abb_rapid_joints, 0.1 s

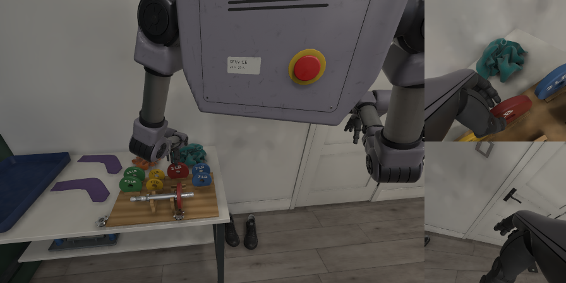R joints 9 16 99 15 -71 3, 531 -362 1147, 0 0 -100, 100 0 0, 96, tips 15 -12 123, 26 105 124, 5 106 125, -16 106 122, -40 102 103. L joints -6 20 73 11 -44 23, 377 457 931, -17 -7 -98, -90 -39 18, 27, tips 15 -26 125, 22 -68 126, 5 -69 125, -13 -69 122, -33 -71 110. Torso joints 773. Base. Camera -405 -18 1590, 82 28 -51, 31 -95 -2
T_ROB_R: MoveAbsJ [8.9,16.3,99.2,15.1,-70.7,2.7], vmax, fine, tool0;
T_ROB_R: g_MoveTo 96.0;
T_ROB_R: Set_thumb [15.0,-12.0,123.1];
T_ROB_R: Set_index [25.9,105.4,124.4];
T_ROB_R: Set_middle [5.0,106.3,125.3];
T_ROB_R: Set_ring [-16.1,106.2,121.7];
T_ROB_R: Set_little [-39.7,102.0,103.2];
T_ROB_L: MoveAbsJ [-5.7,20.1,73.0,10.7,-43.6,23.2], vmax, fine, tool0;
T_ROB_L: g_MoveTo 27.0;
T_ROB_L: Set_thumb [15.1,-26.4,124.5];
T_ROB_L: Set_index [22.4,-68.1,125.5];
T_ROB_L: Set_middle [5.0,-68.8,125.4];
T_ROB_L: Set_ring [-12.7,-68.9,121.9];
T_ROB_L: Set_little [-33.1,-71.2,109.7];
Set_torso [773.3];
Set_base [0.0,0.0,0.0];

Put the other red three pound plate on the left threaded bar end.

T_ROB_L: MoveAbsJ [-3.7,18.9,67.7,10.0,-40.0,22.1], vmax, fine, tool0;
T_ROB_L: g_MoveTo 24.7;
T_ROB_L: Set_thumb [15.1,-27.4,124.5];
T_ROB_L: Set_index [22.4,-66.1,125.5];
T_ROB_L: Set_middle [5.0,-66.8,125.4];
T_ROB_L: Set_ring [-12.7,-67.0,122.0];
T_ROB_L: Set_little [-32.6,-69.5,109.7];
Set_base [0.1,-0.2,0.0];
